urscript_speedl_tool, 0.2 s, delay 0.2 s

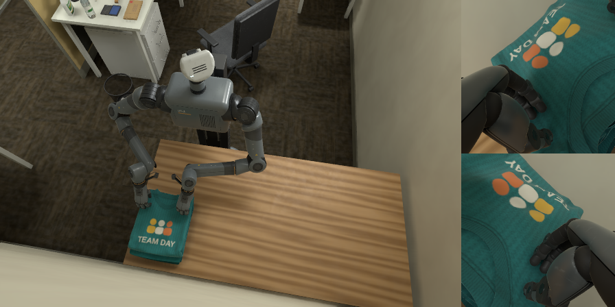R -448 1459 383, 4 100 6, -7 6 -100, 23, tips 17 27 123, 25 67 124, 6 66 124, -14 67 121. L -255 1460 354, -2 100 6, 29 -5 96, 24, tips 17 -27 123, 25 -67 125, 6 -67 125, -14 -67 121. Base. Camera 1557, 0 91 41, 100 0 0

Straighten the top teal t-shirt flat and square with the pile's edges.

speedl(in_tool([-0.002, 0.006, 0.011, 0.00, 0.00, 0.00]), a=5) # right
rq_move(194) # right
set_thumb([0.000, 0.000, 0.000]) # right
set_index([0.000, 0.000, 0.000]) # right
set_middle([0.000, 0.000, 0.000]) # right
set_ring([0.000, 0.000, 0.000]) # right
speedl(in_tool([0.002, -0.006, 0.012, 0.00, 0.00, 0.00]), a=5) # left
rq_move(191) # left
set_thumb([0.000, 0.000, 0.000]) # left
set_index([0.000, 0.000, 0.000]) # left
set_middle([0.000, 0.000, 0.000]) # left
set_ring([0.000, 0.000, 0.000]) # left
set_base([0.000, 0.000, 0.00])
